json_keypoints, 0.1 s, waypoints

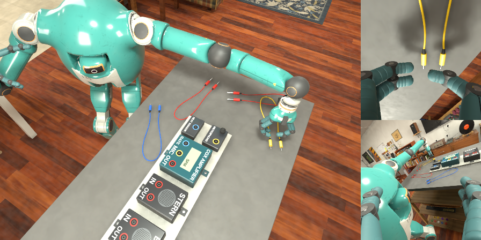R 301 -176 265, 0 99 -13, 92 -6 -40, 126, tips 0 -75 146, 12 74 147, -12 74 147. L 438 747 56, 14 -4 -99, 18 98 -1, 21, tips 0 19 130, 12 -19 130, -12 -19 130. Base. Camera 951 386 849, -59 0 -81, -2 100 1
{"right": {"points": [300.5, -294.6, 280.7, 233.9, -171.6, 293.8, 367.6, -179.7, 235.6], "thumb": [0.0, -74.9, 145.6], "index": [11.5, 73.6, 146.7], "middle": [-11.5, 73.6, 146.7]}, "left": {"points": [421.0, 751.9, 174.7, 441.7, 767.2, 55.7, 434.3, 727.2, 56.2], "thumb": [0.0, 19.1, 129.7], "index": [11.5, -18.6, 130.3], "middle": [-11.5, -18.6, 130.3]}, "base": [0.0, 0.0, 0.000]}

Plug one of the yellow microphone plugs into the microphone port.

{"right": {"points": [300.2, -294.4, 280.8, 233.6, -171.4, 293.8, 367.3, -179.6, 235.7]}, "left": {"points": [420.9, 753.4, 170.7, 441.6, 768.9, 51.8, 434.4, 729.5, 52.2], "thumb": [0.0, 19.3, 129.8], "index": [11.5, -18.9, 130.4], "middle": [-11.5, -18.9, 130.4]}, "base": [0.1, -0.3, 0.000]}
